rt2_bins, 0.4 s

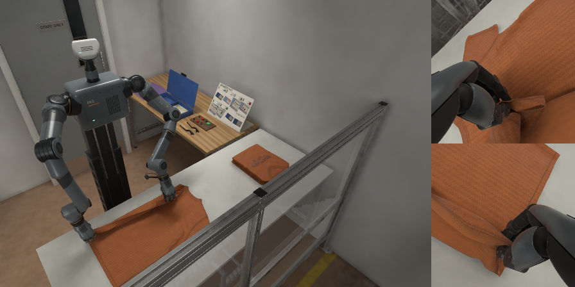R 402 -326 846, -41 15 -90, 91 0 -42, 0, tips 18 47 120, 25 58 125, 6 55 124, -13 51 121. L 490 106 896, -22 0 -97, -97 1 22, 0, tips 16 -45 120, 25 -60 124, 6 -59 123, -13 -56 120. Base. Camera 1533 -473 2195, -58 54 -60, 67 74 2

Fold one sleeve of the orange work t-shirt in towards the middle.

0 128 128 128 128 128 128 255 128 128 128 128 128 128 128 128 128 128 128 128 142 128 111 128 143 128 255 128 128 128 128 128 128 128 128 128 128 128 128 128 128 128
